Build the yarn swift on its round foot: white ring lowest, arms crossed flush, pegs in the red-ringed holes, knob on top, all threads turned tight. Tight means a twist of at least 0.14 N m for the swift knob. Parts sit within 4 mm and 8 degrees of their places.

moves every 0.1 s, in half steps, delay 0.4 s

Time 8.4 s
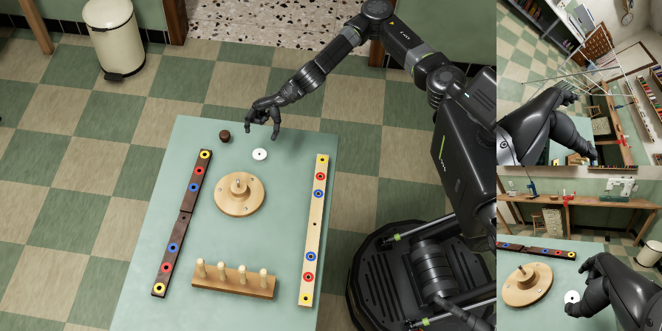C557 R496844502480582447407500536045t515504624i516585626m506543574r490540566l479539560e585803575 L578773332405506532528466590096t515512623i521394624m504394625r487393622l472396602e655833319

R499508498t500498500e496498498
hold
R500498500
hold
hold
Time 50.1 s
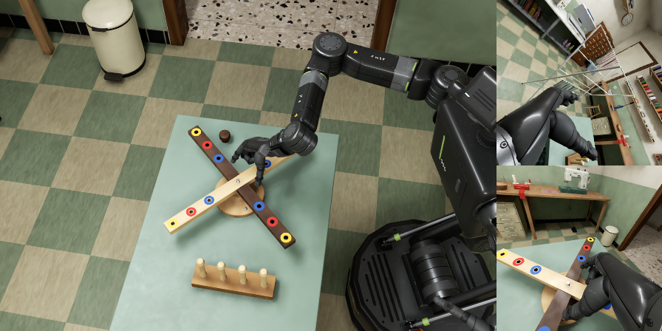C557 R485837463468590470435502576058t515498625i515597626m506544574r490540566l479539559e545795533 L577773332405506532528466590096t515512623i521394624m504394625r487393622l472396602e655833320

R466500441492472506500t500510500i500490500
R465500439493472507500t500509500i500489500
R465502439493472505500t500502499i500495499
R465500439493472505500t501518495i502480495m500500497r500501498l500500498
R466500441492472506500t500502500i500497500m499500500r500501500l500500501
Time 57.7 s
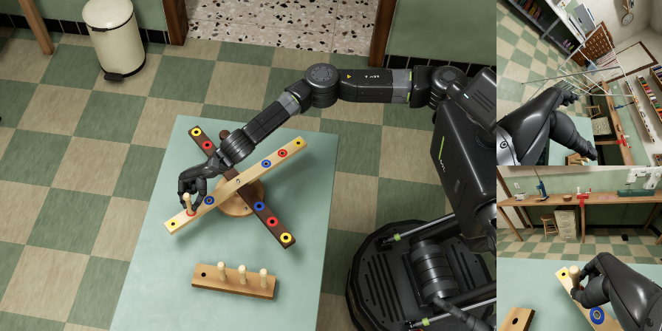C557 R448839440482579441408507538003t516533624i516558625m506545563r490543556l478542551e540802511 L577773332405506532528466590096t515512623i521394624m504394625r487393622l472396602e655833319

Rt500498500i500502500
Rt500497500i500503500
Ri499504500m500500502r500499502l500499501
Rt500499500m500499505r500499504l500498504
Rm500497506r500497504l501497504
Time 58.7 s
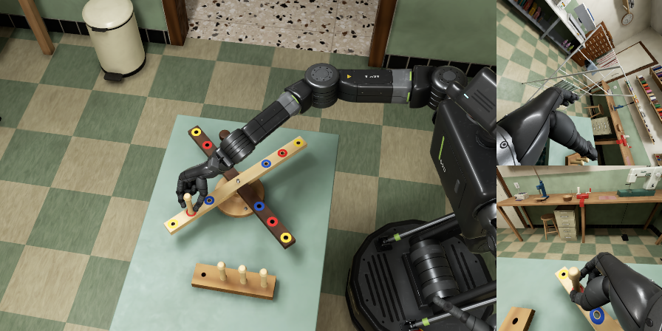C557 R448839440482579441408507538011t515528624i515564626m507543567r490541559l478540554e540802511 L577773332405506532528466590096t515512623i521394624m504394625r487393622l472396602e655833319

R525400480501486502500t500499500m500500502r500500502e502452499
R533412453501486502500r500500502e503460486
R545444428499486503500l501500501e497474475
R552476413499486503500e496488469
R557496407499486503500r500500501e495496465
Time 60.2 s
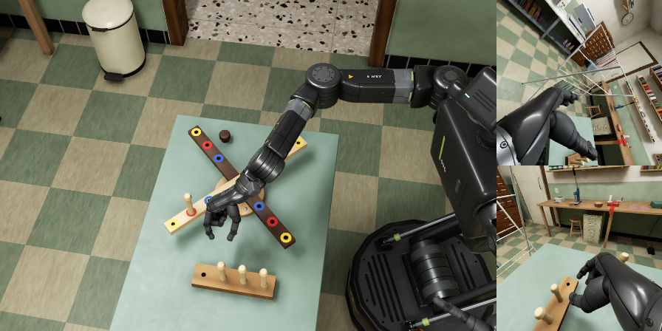C557 R471833411494579439401500511018t515524624i515570626m507543574r490540566l479539560e539799506 L577773332405506532528466590096t515512623i521394624m504394625r487393622l472396602e655833320

hold
R501496504
hold
hold
hold
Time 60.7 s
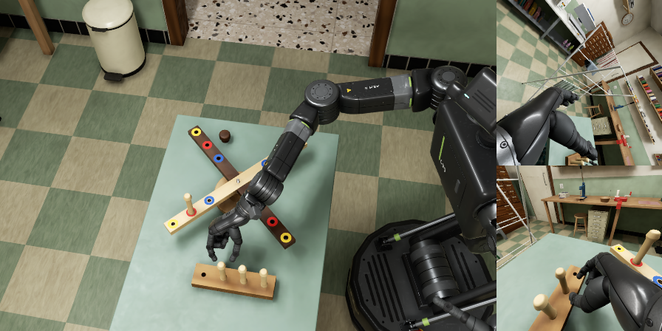C557 R471848405496579439400501508018t515524624i515570626m507543574r490540566l479539560e540806500 L577773331405506532528466590096t515512623i521394624m504394625r487393622l472396602e655833319

R499508488
R498518477499500503500
R501522470
R501518473t500502500i500496500
R498510477t500504500i500494500
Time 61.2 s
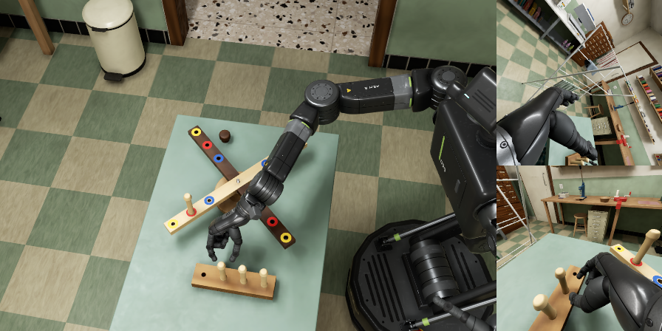C557 R471848405495579439400500508018t515524624i515570626m507543574r490540566l479539560e540806500 L577773332405506532528466590096t515512623i521394624m504394625r487393622l472396602e655833319

R499504484t500504500i500494500
Rt500504500i500494499
R502498499t500504500i501494500
Ri501494500
Rt500504500
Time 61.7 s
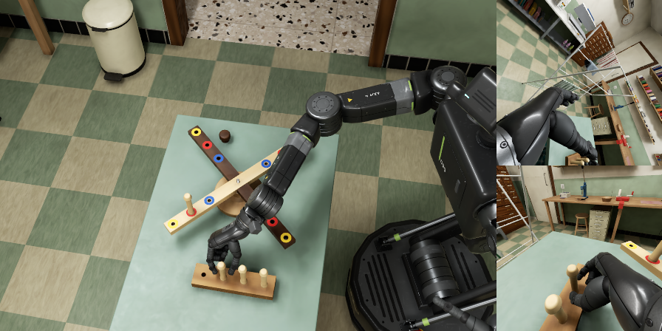C557 R470853398495579439400499508013t515526624i515566626m507543574r490540566l479539560e541809492 L577773331405506532528466590096t515512623i521394624m504394625r487393622l472396602e655833319

Rt500504500i500494500
Rt500501500i500498499
Rt500504499i501493498m500500499r500500499l500500499
Rt501509497i502490496m500500497r500500497l500500497
R501496502t501511496i502489496
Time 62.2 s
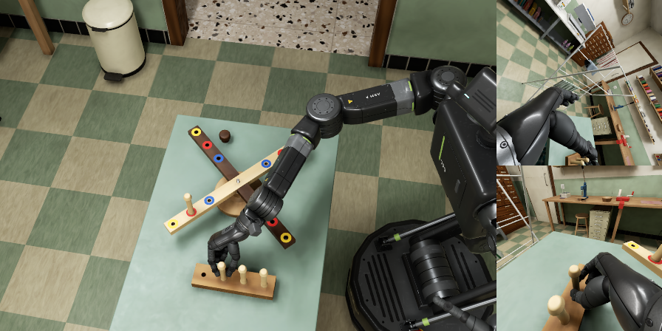C557 R470853397494579439400499508005t515531624i516559626m507543574r490540566l479539560e541810491 L577773332405506532528466590096t515512623i521394624m504394625r487393622l472396602e655833319

R501478502m500500497r500500497l501500497
R502456503t501512497i502489496m500500497r500500497l501501498
R502428513500504500500m500500497l501501498e494458512
R499412527499510498500m500500497r500500497l500500498e493448522
R495416552498518497500e494452541
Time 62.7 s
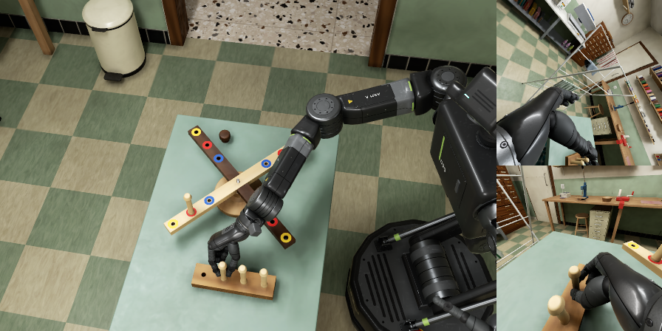C557 R470853397495579439400499508003t515532624i516557625m507543571r490540563l479539557e541810491 L577773332405506532528466590096t515512623i521394624m504394625r487393622l472396602e655833319

R492436579498524494500i501489496m500500497r500501497l500500498e496466557
R489458600498528494500e498478567
R488476608497528495500m500500497r500501498l500501498e504486575
R488486613497528495500e506492576
R488492613497528495500m500501498r500501498e509496572
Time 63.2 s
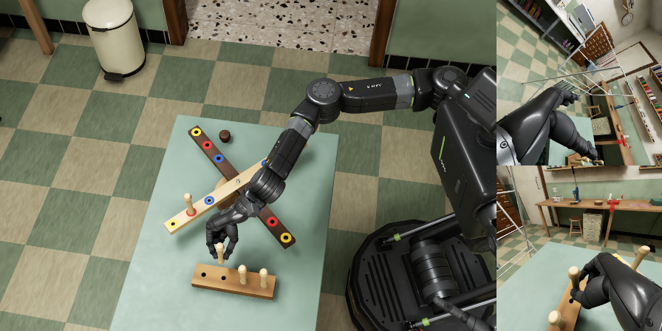C557 R469835404490578439402501517003t515532624i517557625m507544567r490540560l479540554e539800496 L577773331405506532528466590096t515512623i521394624m504394625r487393622l472396602e655833319

R487492611498528494500l500501499e512496567
R488492613498530494500e515494563
R488490613497530492500e518494561
R488492613497528495500e518496558
R489492610497528495500e520496554
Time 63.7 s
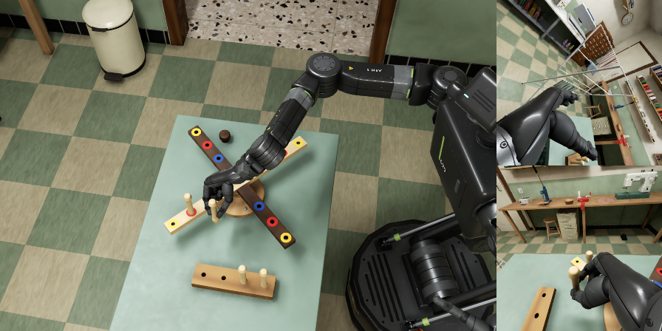C557 R465830432478578441409506542004t515532624i516557625m507544564r490542557l478541552e540797516 L577773332405506532528466590096t515512623i521394624m504394625r487393622l472396602e655833319

R488492613498530494500e521494551
R488490613498530494500e520494547
R487494611498528494500e521496544
R488492608497528495500e519496538
R487494604497526495500e518496533
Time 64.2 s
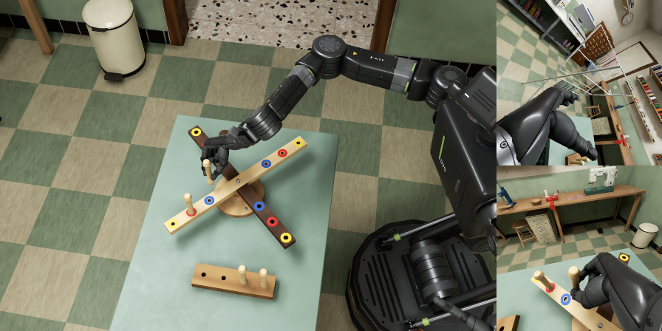C557 R461828461467577446424512564004t515532624i516557625m507545563r490542556l478542551e545796532 L577773332405506532528466590096t515512623i521394624m504394625r487393622l472396602e655833320

R489504593499522496500
R493516573501516497500
R495526545
R498528521
R502518506500500500500
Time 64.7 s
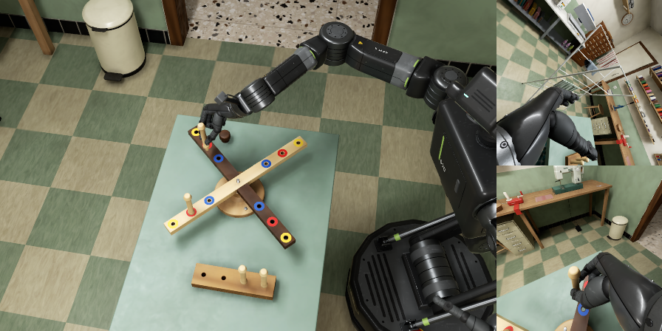C557 R457827489458578453443517580004t515532624i516557625m507545563r490542556l478542551e550795543 L577773332405506532528466590096t515512623i521394624m504394625r487393622l472396602e655833319

hold
hold
hold
R499508503496502498500
R499518503492502496500
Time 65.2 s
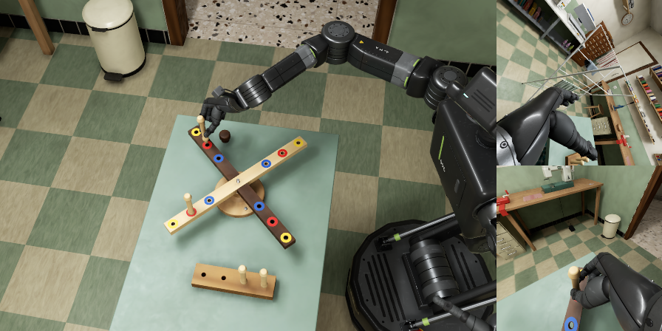C557 R456832498457579456447518583004t515532624i516557625m507545563r490542556l478542551e552797546 L577773332405506532528466590096t515512623i521394624m504394625r487393622l472396602e655833319

R499518503492500496500
R499512503
hold
R499502503
R499500503503500501500
R499502503505500504500t502512496r499501500
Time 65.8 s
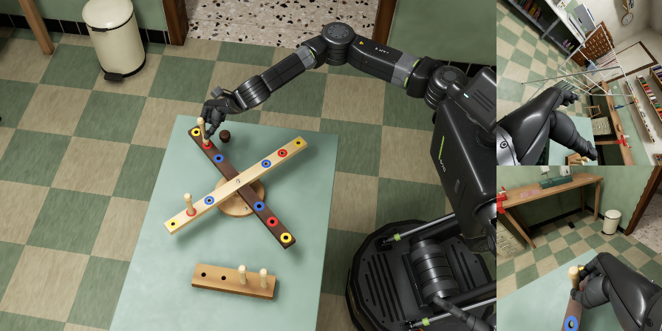C557 R456835498458578453448522583004t515532624i516557625m507545563r490542556l478542551e552799547 L577773332405506532528466590096t515512623i521394624m504394625r487393622l472396602e655833319

R503502498510500508500
R508504494515500511500
R509504489516500513500
R508508490515502511500e495498493
R507508493511500509500
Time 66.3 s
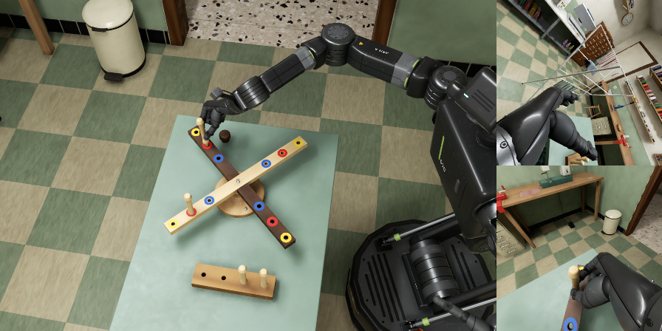C557 R456836498458578454448521583004t515532624i516557625m507545563r490542556l478542551e552799546 L577773332405506532528466590096t515512623i521394624m504394625r487393622l472396602e655833319

R505506497506500505500
hold
hold
hold
Rt501506499i501495499
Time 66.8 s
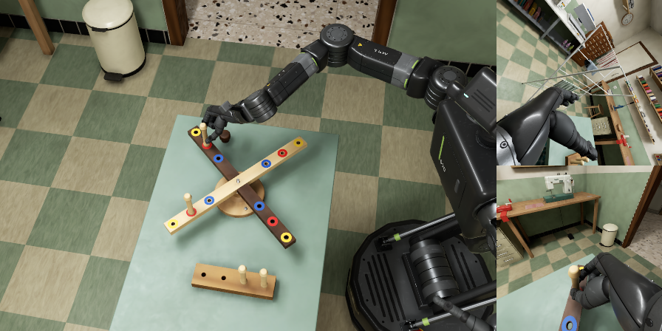C557 R457838496450579464447505585004t516532624i516557625m507545563r490543556l478542551e552799546 L577773332405506532528466590096t515512623i521394624m504394625r487393622l472396602e655833319

Rt499500500i500499500
Rt500499500i500501500
Rt500498500
Rt501498500i500502500
Rt501498500i500503500
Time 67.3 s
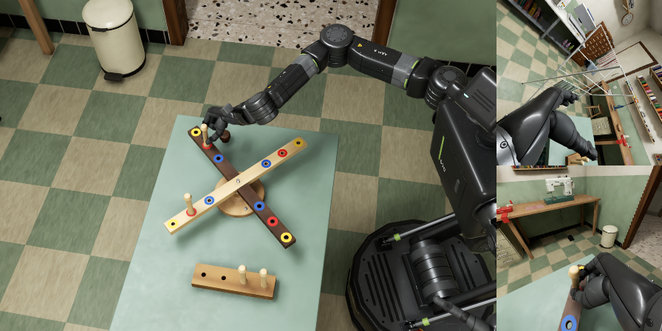C557 R457839496449579465447503585004t516532624i516557626m507545563r490543556l478542551e552800546 L577773332405506532528466590096t515512623i521394624m504394625r487393622l472396602e655833319

Rt500498500
Rt500499500i499505500m500499504r500499504l500500502
Rt500501500l500499503
Rt499501500m500498505r501497504l501497504
R512494504t499497500i499505500m499500506r500499505l501498505
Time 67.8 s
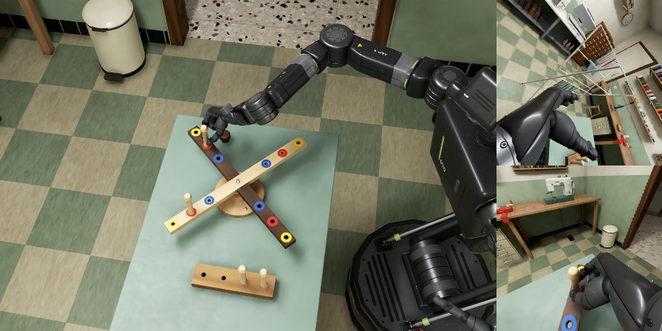C557 R457839496450579465447504585008t516529624i516560626m507545563r490543556l478542551e552800546 L577773332405506532528466590096t515512623i521394624m504394625r487393622l472396602e655833319

R532484507t499495500i499505500r500499505l500500503
R544478489500494500500m500501504r500501503l500500503
R542484449501480502500t500498500r500500502
R534494416501470502500m500500502r500500502e493496490
R526500401500468500500l501500501e485496479
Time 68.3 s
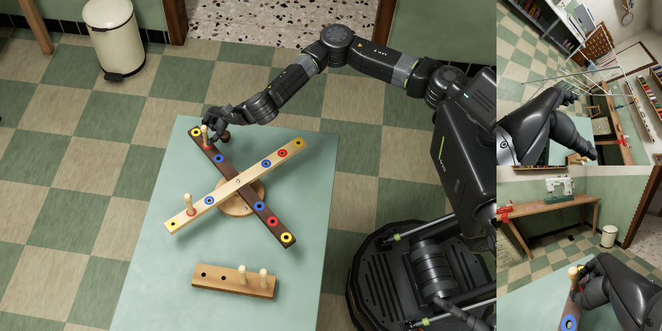C557 R458839496450579465447504585011t515528624i515565626m507543569r490540561l478539556e552800546 L577773332405506532528466590096t515512623i521394624m504394625r487393622l472396602e655833319

R522500399500466500500e482498471
R522502399500466500500e481502469
R522502399501466502500e480502468
R522504399501466502500e478504462
R521500400498466501500e480502460
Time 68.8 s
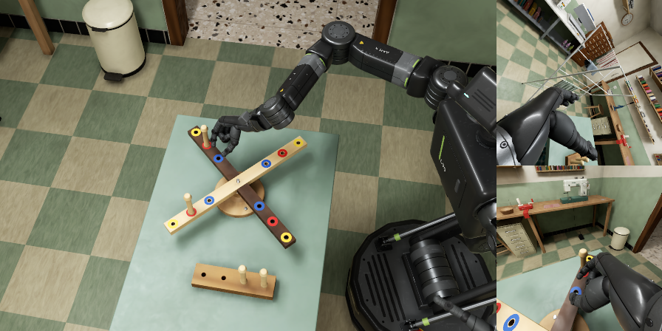C557 R468836482456579457433503574018t515524624i515570626m506543574r490540566l478539559e553799547 L577773332405506532528466590096t515512623i521394624m504394625r487393622l472396602e655833319

R521500400498466501500e479502456
R522504402500466500500e480504453
R523502396500466500500e479504449
R521502400501466502500e480502443
R522502399501466502500e482502442
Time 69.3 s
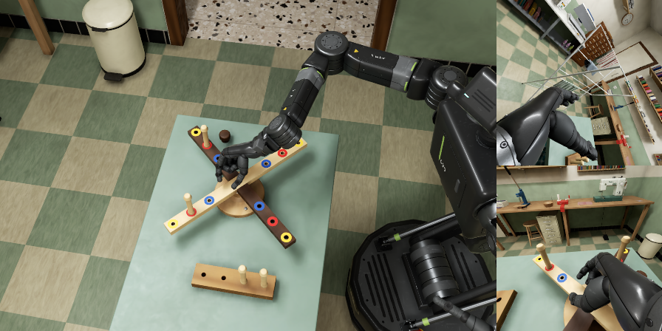C557 R474837454470579446414502550018t515524624i515570626m506543574r490540566l479539559e547799537 L577773332405506532528466590096t515512623i521394624m504394625r487393622l472396602e655833319

R519502401499466503500e484502438
R519508401498466501500e485506437
R516516411498474501500e488510438
R514528425500484500500
R509534443
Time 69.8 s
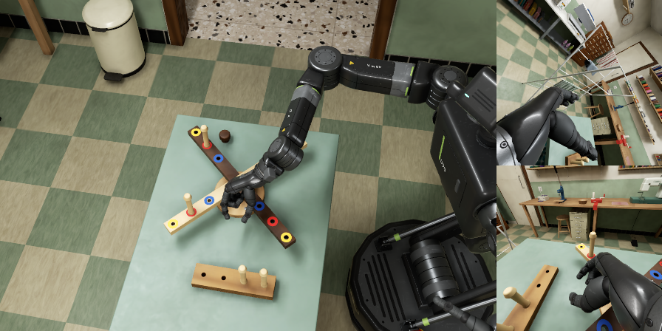C557 R480838427487579440402501522018t515524624i515570626m506543574r490540566l479539559e542800523 L577773331405506532528466590096t515512623i521394624m504394625r487393622l472396602e655833319

R505534462
R502524482498500501500
R500510493
hold
hold
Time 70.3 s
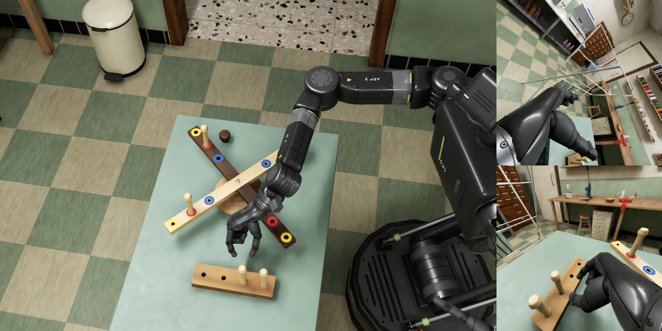C557 R484844405499579439400500502018t515524624i515570626m506543574r490540566l479539559e539803507 L577773331405506532528466590096t515512623i521394624m504394625r487393622l472396602e655833319

hold
R503508491
R501518477
R501522470
R499516474t500503500i500495499
R501510477t500505500i500493499
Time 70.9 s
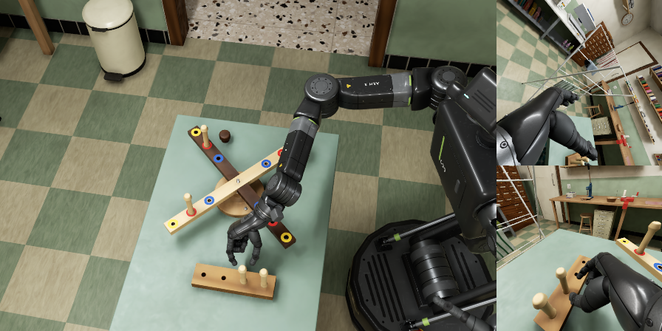C557 R484848402499579439400500502018t515524624i515570626m506543574r490540566l479539559e539805505 L577773332405506532528466590096t515512623i521394624m504394625r487393622l472396602e655833319

R501506484
Rt500504500i500495500
R502498499t500504500i500496500
Rt500504500i500496500
Rt500504500i500496500
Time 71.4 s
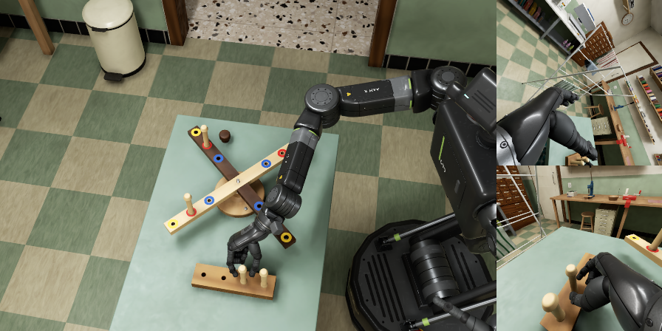C557 R484852395499579439400500502013t515526624i515566625m506543574r490540566l479539559e540809498 L577773331405506532528466590096t515512623i521394624m504394625r487393622l472396602e655833319

Rt500504500i500496500
Rt500501500i500499500
Rt501505498i501495498m500500499r500500499l500500499
Rt501510497i502490496m500500497r500500497l500500497
R501494502t501511496i502489496e499490498
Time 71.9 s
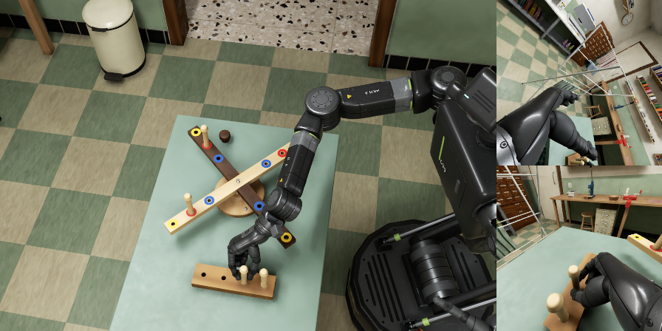C557 R484853394499579439400500502005t515532624i516560625m506543574r490540566l479539559e540809496 L577773332405506532528466590096t515512623i521394624m504394625r487393622l472396602e655833319

R501478502t501511497m500500497r500500497
R503458505m500500497r500500497l501501498
R512440521501504502500m500500497l501501498
R522430538502510503500m500500497r500500497l501501498
R536436558505520507500m500500497r500500497l500500498e499458552
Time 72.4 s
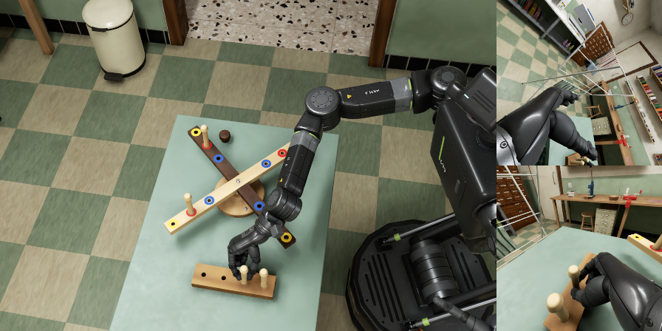C557 R484853394499579439400500502003t515533624i516558625m506544572r490540564l479539557e540808496 L577773332405506532528466590096t515512623i521394624m504394625r487393622l472396602e655833319

R547448572508530509500
R553458580510534510500m500500497r500501497l500500498
R553462580510534510500
R552464578510534510500e503470529
R551468577510532510500m500501498r500501499l500501499e504468524
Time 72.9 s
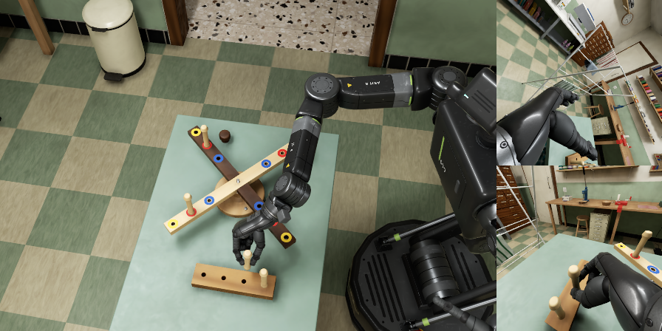C557 R488839401492580440400497509003t515533624i516558625m506544567r490540560l479540554e539801504 L577773332405506532528466590096t515512623i521394624m504394625r487393622l472396602e655833319

R545480568507526507500e505476521
R537494557506520505500
R523514537504512502500r499501499
R511524519
R504520509
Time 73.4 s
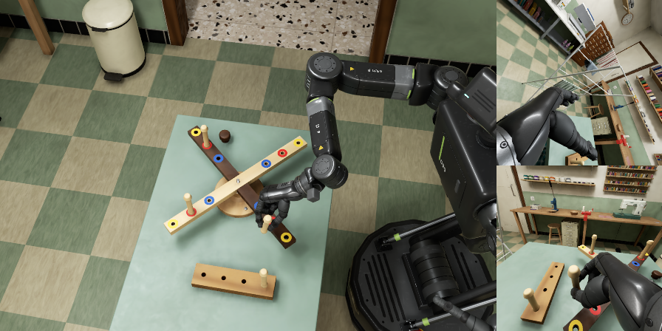C557 R500830421468582453408486537003t515533624i516558625m506544564r490541557l479541552e540793513 L577773332405506532528466590096t515512623i521394624m504394625r487393622l472396602e655833319

hold
hold
hold
R498508501498500497500
R497518502497500495500
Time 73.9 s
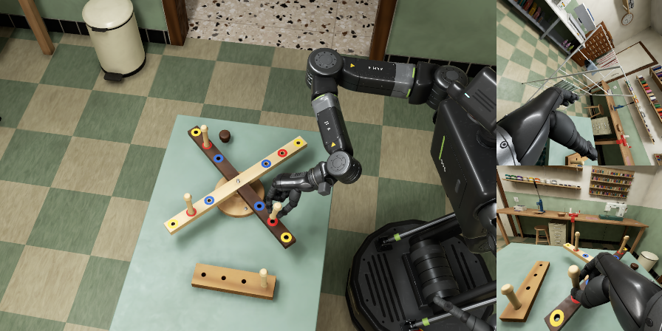C557 R505832430462583458413483546003t515533624i516558625m506545563r490542556l478541551e541793517 L577773332405506532528466590096t515512623i521394624m504394625r487393622l472396602e655833319

R497518502497500495500
R499510503
R502506499
hold
R502502499499500498500
R501500502496500498500
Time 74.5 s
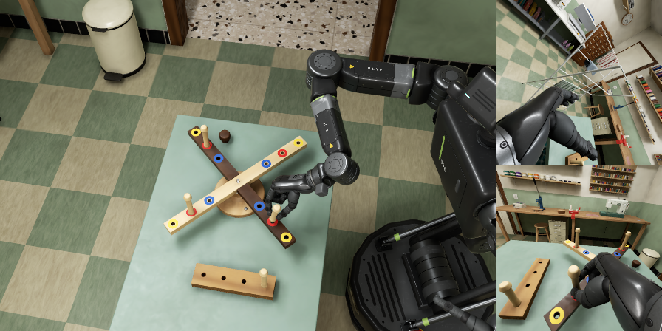C557 R505835430464583457412486546003t515533624i516558625m506545563r490542556l478541551e541796517 L577773332405506532528466590096t515512623i521394624m504394625r487393622l472396602e655833319

R499502506490500492500
R495504511485500489500
R493508515482500488500e507510531
R495510513483500490500
R495510511487500492500t502511497
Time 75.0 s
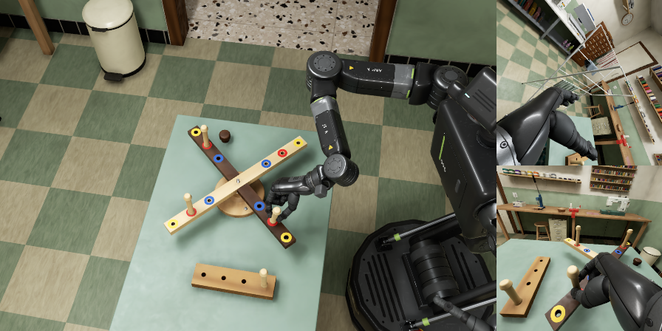C557 R505837429465583456412488546003t515533624i516558625m506545563r490542556l478541551e541797517 L577773332405506532528466590096t515512623i521394624m504394625r487393622l472396602e655833319

R496508505
hold
R501500502499500498500
hold
hold
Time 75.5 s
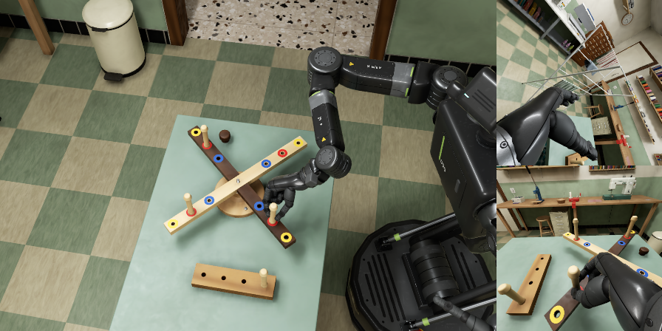C557 R504839431473579445412502547003t515533624i516558625m506545563r490542556l478541551e542800524 L577773332405506532528466590096t515512623i521394624m504394625r487393622l472396602e655833319

Rt502508498i501493498
Rt500503499i500498499
Rt500499500i500501500
Ri500501500
Rt500498500i500501500
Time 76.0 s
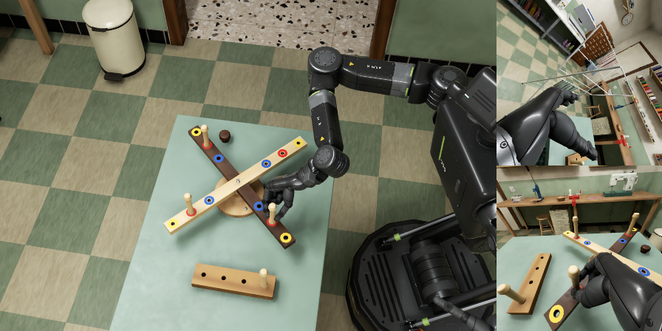C557 R504840431474579444412504547003t515533624i516558625m506545563r490542556l478541551e542800525 L577773332405506532528466590096t515512623i521394624m504394625r487393622l472396602e655833319

Rt500498500i500502500
Rt500497500i500503500
Rt500498500m500500502r500499501l500499501
Ri499502500m500501504r501497503l500499504
Rm500500505r500499506l500499503
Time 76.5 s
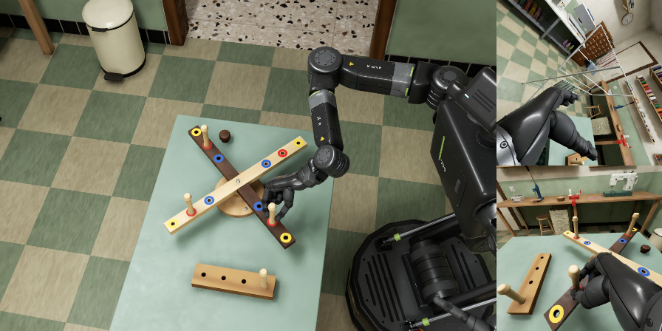C557 R504840431474579444412504547006t515532624i516560625m506545563r490542556l478541551e542800525 L577773332405506532528466590096t515512623i521394624m504394625r487393622l472396602e655833319

R502496506t500498500i499503500m500499507r500499505l501499506
R509482520t500495500i500506500m500499504
R517464535i500505500r500500502l501499504
R518434529504504499500m500500502r500500502l500500502
R514410510508508497500r500500502e497440485
